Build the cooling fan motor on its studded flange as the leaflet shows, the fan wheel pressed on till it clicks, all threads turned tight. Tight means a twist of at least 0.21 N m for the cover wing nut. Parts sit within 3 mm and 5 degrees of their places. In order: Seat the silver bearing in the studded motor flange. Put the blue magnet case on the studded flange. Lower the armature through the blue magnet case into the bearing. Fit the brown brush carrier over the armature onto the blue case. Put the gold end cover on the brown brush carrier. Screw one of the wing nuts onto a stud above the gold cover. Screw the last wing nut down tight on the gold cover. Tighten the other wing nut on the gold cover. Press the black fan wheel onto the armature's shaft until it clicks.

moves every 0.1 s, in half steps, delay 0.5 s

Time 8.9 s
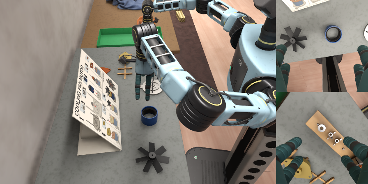C544 R513687551500600500574500432060t519463631i519539631m481539631r481461631e588620539 L506642408500600500517500599112t519566631i519434631m481434631r481566631e540598340

Rt500503499i500496499m500496499r500504499
Rt500510497i500487496m500487496r500513496
R501506497t500504499i500493498m500493498r500507498e488496494
R499524498500502500500t500498501i500500501m500500501r500500501
R499534498r500496502
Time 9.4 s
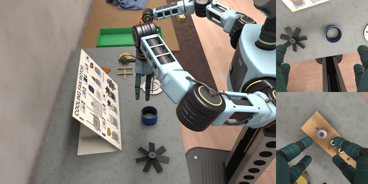C544 R513696551500600500574500433031t519478631i519525631m481525631r481475631e587622539 L506642408500600500517500599112t519566631i519434631m481434631r481566631e540598340

R501538497
R501528497
Ri500501500m500501500
Rr500499500
hold
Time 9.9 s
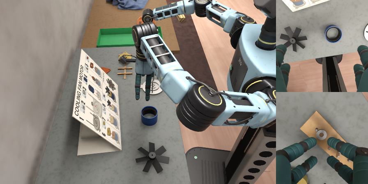C544 R513698551500600500573500432020t519481631i519518630m481518630r481482630e586623538 L507642408500600500517500599112t519566631i519434631m481434631r481566631e540598340

Rt500506500i500494500m500494500r500505500
hold
hold
Rt500506500i500494500m500494500r500505500
Rt500503500i500497500m500494500r500505500
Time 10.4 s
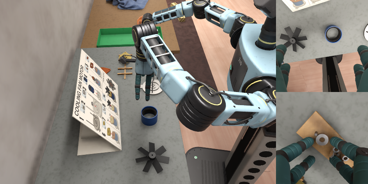C544 R513703551500600500573500432026t519479631i519521631m481521631r481479631e585624538 L507642408500600500517500599112t519566631i519434631m481434631r481566631e540598340

Rt500500499i500499500m500494500r500505500
Rt500499499m500494500r500505500
Rm500494500r500505500
Rm500494500r500505500
Ri500500499r500505500
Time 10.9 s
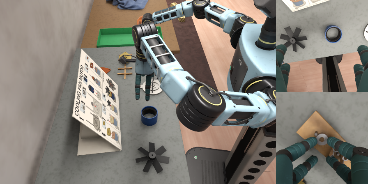C544 R513703551500600500573500432013t519486632i519515632m481513631r481486631e585624538 L506642408500600500517500599112t519566631i519434631m481434631r481566631e540598340

Rt500502499i500494498m500496498r500504498
Rt500505498i500489496m500492495r500508496
hold
Rt500505499m500492496r500508496
Ri500494498m500491496r500509496
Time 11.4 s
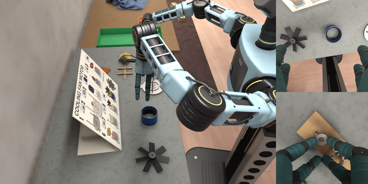C544 R513703551500600500573500432014t519485631i519515631m481506632r481492632e585624538 L506642408500600500517500599112t519566631i519434631m481434631r481566631e540598340

Rt500504499i500493497m500489495r500510495
Rt500505498i500491496m500488494r500511494
Rt500506498i500490496m500487494r500512494
Rt500507497i500489495m500486493r500513493
R504496498i500488494m500485492r500514493
R504488498t500508496i500486493m500484491r500515492
R503464496t500509496i500485493m500483490r500517491
R501438488500502500500m500482490
R502416459500510500500
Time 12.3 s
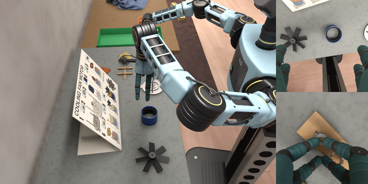C544 R513703551500600500573500432004t519488630i519509630m481505630r481494630e585624538 L506642408500600500517500599112t519566631i519434631m481434631r481566631e540598340

R502404426500518500500
R502398399499524498500
R503398383499526498500
R504404374499528498500
R502414366499528498500e483460484
R505438358499530498500e471462476
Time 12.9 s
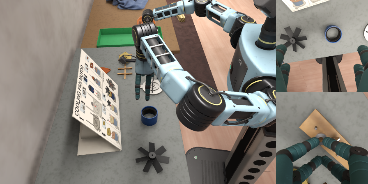C544 R513693548500600500571500430004t519488630i519509630m481504630r481494630e588619539 L506642408500600500517500599112t519566631i519434631m481434631r481566631e540598340

R505464349499530498500
R505492344499530498500
R503510341499530498500
R504526343499528498500
R505532349499528498500
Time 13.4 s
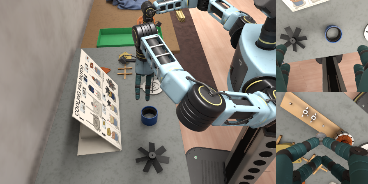C544 R513673523500600500556500417004t519488630i519509630m481504630r481494630e588611538 L506642408500600500517500599112t519566631i519434631m481434631r481566631e540598340

R505532367497524499500
R504528394497520499500e451498453
R503518432498512501500
R504510467
hold
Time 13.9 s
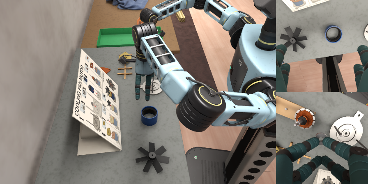C544 R513673492501600501538501407004t519488630i519509630m481504630r481494630e577608529 L506642408500600500517500599112t519566631i519434631m481434631r481566631e540598340

hold
hold
hold
hold
hold
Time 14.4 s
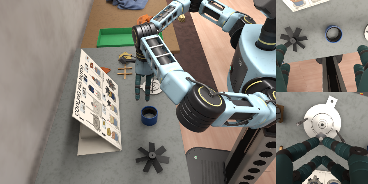C544 R513677475501600501527500404004t519488630i519509630m481504630r481494630e571608523 L506642408500600500517500599112t519566631i519434631m481434631r481566631e540598340

hold
R501500502
hold
hold
R502498499
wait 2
R504512498498500501500
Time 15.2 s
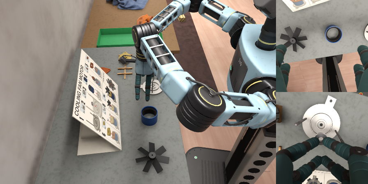C544 R513677475501600500527500404004t519488630i519509630m481504630r481494630e571608523 L506642408500600500517500599112t519566631i519434631m481434631r481566631e540598340

R506524499
R506538499496500502500
R507548501
R504568500
R504586500
R504592498
R504584498
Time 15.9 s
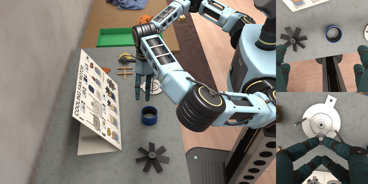C544 R514680475501600499527499404004t519488630i519509630m481504630r481494630e571609524 L506642408500600500517500599112t519566631i519434631m481434631r481566631e540598340

R504556498
hold
R503506501
hold
hold
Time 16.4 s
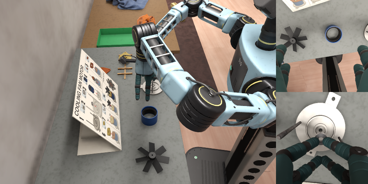C544 R514696475500600498527498404004t519488630i519509630m481504630r481494630e568616523 L506642408500600500517500599112t519566631i519434631m481434631r481566631e540598340

hold
R500504500
R500508500501500497500
R500512500
R500514500
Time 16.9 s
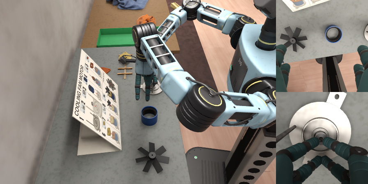C544 R514701475500600498527498404004t519488630i519509630m481504630r481494630e568618523 L506642408500600500517500599112t519566631i519434631m481434631r481566631e540598340

R502516499500500500500
R502518499
R503524501
R503532501
hold
R503524501
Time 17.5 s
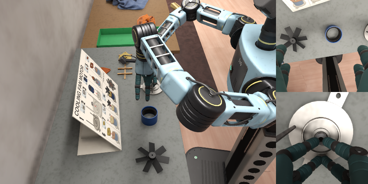C544 R514703475501600499527498404004t519488630i519509630m481504630r481494630e567619522 L506642408500600500517500599112t519566631i519434631m481434631r481566631e540598340

R503514501
R503502501
R503500501e499492498
Re499494498
hold
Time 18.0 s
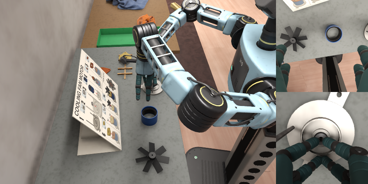C544 R514704475501600499527499404004t519488629i519509630m481504630r481494630e566620522 L507642408500600500517500599112t519566631i519434631m481434631r481566631e540598340

hold
hold
hold
Rt500508497i500487494m500485492r500514493
Rt500502499i500496497m500496496r500504497
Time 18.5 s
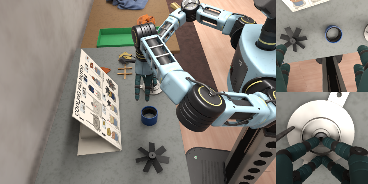C544 R514704475501600499527498404004t519488629i519509630m481505630r481494630e567619522 L506642408500600500517500599112t519566631i519434631m481434631r481566631e540598340

R503500501t500495501i500506500m500510500r500492500
Rt500493502i500510501m500514501r500487501
Rt500491502i500512502
Rt500493502i500508502
Rt499494502i500503501
Rt500499500
R502484499t500501499
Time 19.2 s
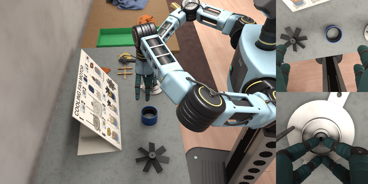C544 R514704475501600499527498404010t519486630i519512629m481511630r481489630e567619522 L506642408500600500517500599112t519566631i519434631m481434631r481566631e540598340

R502458499t500502499
R502430499
R504412498
R504402500t500492500i500509500m500510500r500491500
R503398501
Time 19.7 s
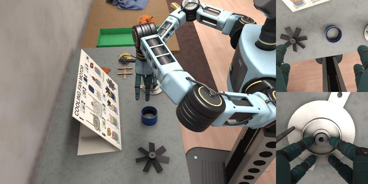C544 R514704475501600499527498404023t519479631i519519631m481519631r481481631e567619522 L506642408500600500517500599112t519566631i519434631m481434631r481566631e540598340

R502404499m500508500
R502414499t500497500
R502436499
hold
hold
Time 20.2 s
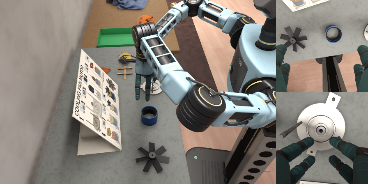C544 R514686475501600499527498404033t519475631i519524631m481524631r481476631e570612524 L506642408500600500517500599112t519566631i519434631m481434631r481566631e540598340

R502496499
hold
hold
B501498501
B503491505
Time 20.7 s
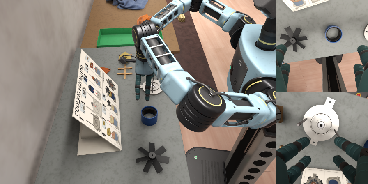C544 R514674475501600499527498404039t519472631i519528631m481528631r481472631e572608524 L506642408500600500517500599112t519566631i519434631m481434631r481566631e540598340

B507481511
B512471517
B516462522
B519454527
B521448531
B523443534
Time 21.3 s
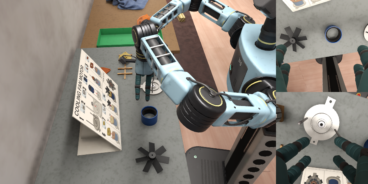C544 R512674476501600499529499404039t519472631i519528631m481528631r481472631e569608527 L506642409500600500515500599112t519566631i519434631m481434631r481566631e540598343

B525440536
B526438537
B526437537
B526438536
B525441535
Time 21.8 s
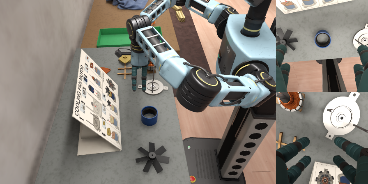C544 R500674491501600499539498408039t519472631i519528631m481528631r481472631e552608547 L501642424500600500505500600112t519566631i519434631m481434631r481566631e542598360

B523445532
B520451529
B517458525
B513467520
B509476514
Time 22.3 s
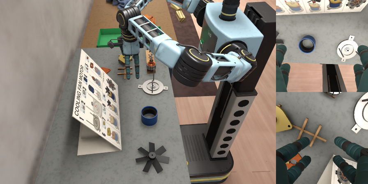C544 R482674509502600499551498414039t519472631i519528631m481528631r481472631e525608570 L491642442500600500492500600112t519566631i519434631m481434631r481566631e541598384

B506486508
hold
hold
hold
hold
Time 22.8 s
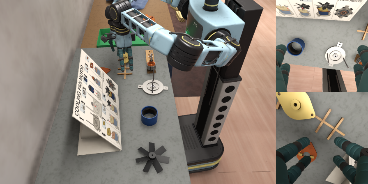C544 R469674518502600499558498418039t519472631i519528631m481528631r481472631e508607583 L485642452500600500483500599112t519566631i519434631m481434631r481566631e539598398

hold
R499480507 L513522489500490500500t500498500i500502500m500502500r500497500
R498460510501500502500 L528546471500476500500t500488500i500512500m500512500r500488500
R498446510 L546576449500462500500t500488500r500488500
R500448509502500504500 L560594436500452500500t500489500i500511500m500511500r500489500
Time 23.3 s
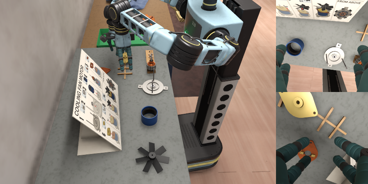C544 R469674517501600499558499419039t519472631i519528631m481528631r481472631e506607584 L485642452500600500483500598112t519566631i519434631m481434631r481566631e539598399

R501466506 L565608428500446500500t500497500i500506501m500506501r500494501
L567614428500444500500t500481501i500529501m500529501r500471501
R501494502 L567616428500442500500t500495501i500507501m500507501r500493501
L567614428500442500500t500480500i500530498m500530498r500470498e574548446
L565612428500444500500t500507499i500489498m500489498r500511498
